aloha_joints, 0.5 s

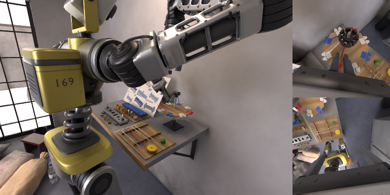R joints 132 54 -96 124 -43 100 83, 258 -179 395, -17 3 -98, -16 -99 0, 110. L joints 100 19 -115 96 -104 38 21, 501 -41 175, 36 -43 -83, -89 -43 -16, 14. Torso joints 467. Base. Camera -196 -496 454, 70 64 -32, 68 -73 3
[1.745, 0.324, -2.009, 1.681, -1.815, 0.662, 0.367, 0.13, 2.312, 0.936, -1.674, 2.171, -0.748, 1.750, 1.452, 1.00, 0.467, 0.000, 0.000, 0.000]

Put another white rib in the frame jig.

[1.798, 0.419, -2.026, 1.832, -1.848, 0.676, 0.501, 0.13, 2.314, 0.936, -1.673, 2.169, -0.746, 1.753, 1.452, 1.00, 0.466, 0.000, 0.000, 0.000]
